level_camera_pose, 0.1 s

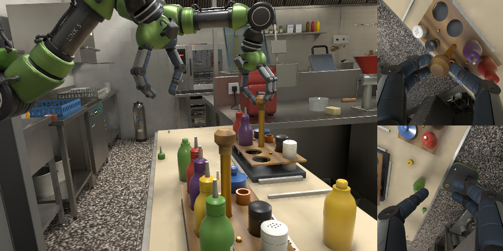R -63 54 589, 0 100 0, -83 0 -56, 38, tips 0 -28 145, 12 27 147, -12 26 146. L 214 115 808, 21 95 -23, -66 31 68, 29, tips 0 23 144, 12 -22 146, -12 -22 146. Base. Camera 1238, -1 23 97, 100 5 0
R484513397500600500417500444038t500500500i500500500m500500500 L553529452521595477434531568029t500500500i500500500m500500500 B500500500

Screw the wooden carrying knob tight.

R484514397m500500501 L554529452503595470497530595014t500486495i500512496m500512496
